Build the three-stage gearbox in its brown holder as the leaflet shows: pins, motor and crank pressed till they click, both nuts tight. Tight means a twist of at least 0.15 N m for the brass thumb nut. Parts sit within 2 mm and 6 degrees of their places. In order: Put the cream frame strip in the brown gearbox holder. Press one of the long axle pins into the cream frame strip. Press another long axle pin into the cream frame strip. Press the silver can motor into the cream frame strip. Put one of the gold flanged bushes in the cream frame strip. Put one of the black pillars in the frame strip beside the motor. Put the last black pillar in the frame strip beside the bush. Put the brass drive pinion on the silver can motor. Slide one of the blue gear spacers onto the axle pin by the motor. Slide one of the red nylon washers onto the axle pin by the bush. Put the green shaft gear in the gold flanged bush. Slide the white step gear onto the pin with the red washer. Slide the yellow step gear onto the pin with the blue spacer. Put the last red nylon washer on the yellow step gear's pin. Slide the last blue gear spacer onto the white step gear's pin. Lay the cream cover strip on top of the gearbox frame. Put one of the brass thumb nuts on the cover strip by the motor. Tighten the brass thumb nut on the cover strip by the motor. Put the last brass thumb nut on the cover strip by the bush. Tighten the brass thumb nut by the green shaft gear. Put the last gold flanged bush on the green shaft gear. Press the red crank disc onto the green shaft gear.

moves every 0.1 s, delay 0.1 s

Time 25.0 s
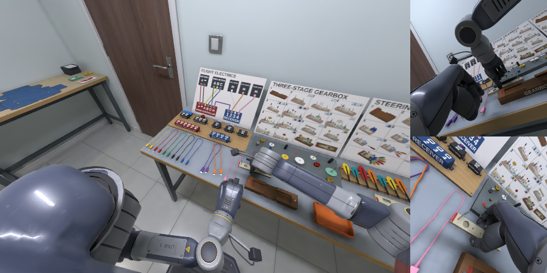C546 R556643338500600500540500592017t515525624i515571626m506543574r490541566l479539559e606590263 L533629307539565566481575437000t521456580i518452625m506457574r490460566l478462560e431634265

Rt500504500i500495500
Rt500504500i500495500
Rt500504500i500495500
Rt500500499i500498500
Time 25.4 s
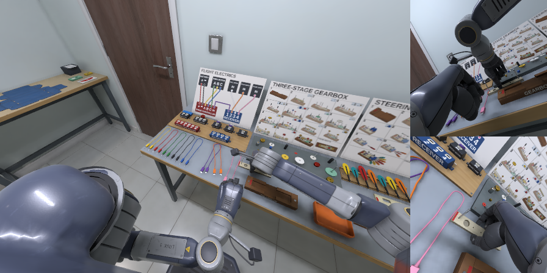C546 R556643338500600500540500592012t515529625i515568626m506543574r490541566l479539559e606590263 L533629307539565566481575437000t521456580i518452625m506457574r490460566l478462560e431634265

Rt501508497i501490497m500500498r500500499l500500499
Rt502516495i503482494m500500497r500500497l500500497
Rt502521493i503478492m500500497
R500500500m500500497r500500497
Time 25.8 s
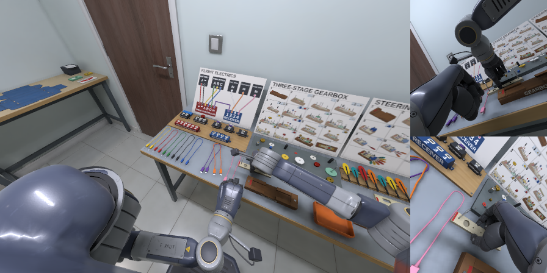C546 R556643337500600500540500592010t515530624i515565625m506543572r490541563l479540557e606590263 L533629307539565566481575437000t521456580i518452625m506457574r490460566l478462560e431634265

Rm500500497r500500497l501501498
Rm500500497l501501498
Rm500500497r500500497l501501498
Rm500500497r500500497l500500498
R500497499
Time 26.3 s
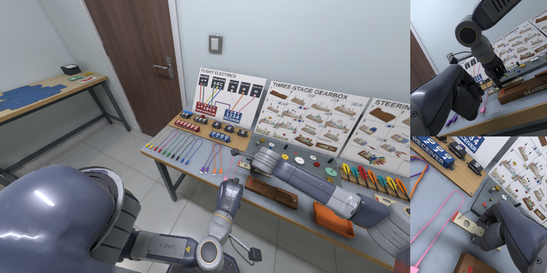C546 R556643338500600500540500592009t515530624i515565625m506543568r490541560l479541555e606590263 L533629307539565566481575437000t521456580i518452625m506457574r490460566l478462560e431634265

R499494499m500500497r500501497l500500498
R499490499
R499486499e502491502
R500480499m500501498r500501499l500501499e502489503
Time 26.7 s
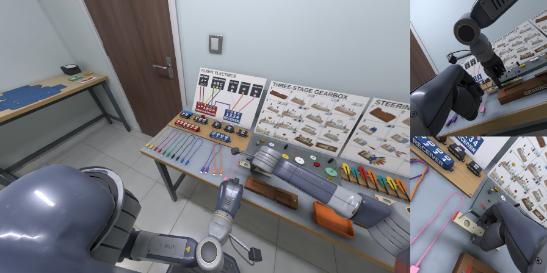C546 R555640337500600499540500592009t515530624i515565625m506543565r490541557l479541552e607588264 L533629307539565566481575437000t521456580i518452625m506457574r490460566l478462560e431634265

R500474500e502487504
R500472500e502487504
R500474499m500501499r499501499l500501499e502487503
R499483499
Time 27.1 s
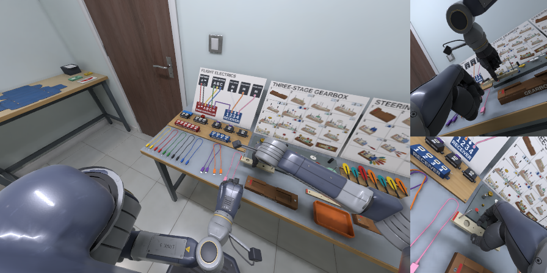C546 R556629338500600500540500592010t515530624i515565625m506544563r490542557l478541552e607582265 L533629307539565566481575437000t521456580i518452625m506457574r490460566l478462560e431634265

R499493499
hold
hold
R503500490
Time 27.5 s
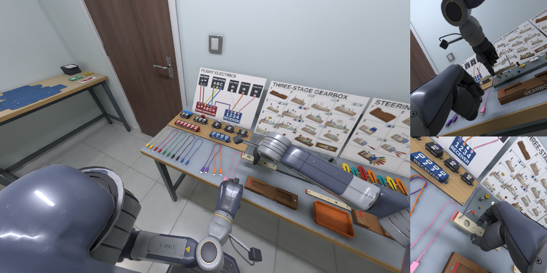C546 R555626338500600500540500592010t515530624i515565625m506545563r490543556l478542551e607581266 L533629307539565566481575437000t521456580i518452625m506457574r490460566l478462560e431634265

R506500479500501499500
R509499470500501498500
R511499465499501498500
R511499465499501498500e515499479
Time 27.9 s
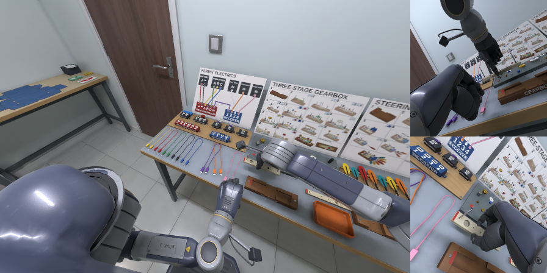C546 R559626328502600500541500591010t515530624i515565625m506545563r490543556l478542551e613583258 L533629307539565566481575437000t521456580i518452625m506457574r490460566l478462560e431634265

R510500468499501498500e513498481
R507501474e510499484
R505502480499500499500
R504504485499500499500
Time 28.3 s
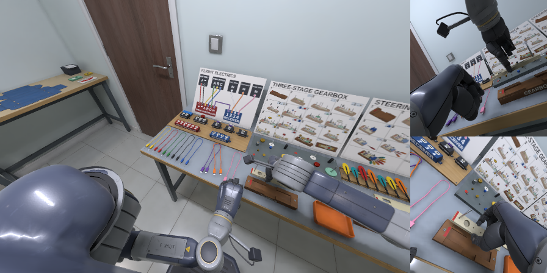C546 R563627316504600499542499591010t515530624i515565625m506545563r490543556l478542551e617582251 L533629307539565566481575437000t521456580i518452625m506457574r490460566l478462560e431634266

R503508488499501499500
R502512491
R501514495500500499500
R500514497500500499500
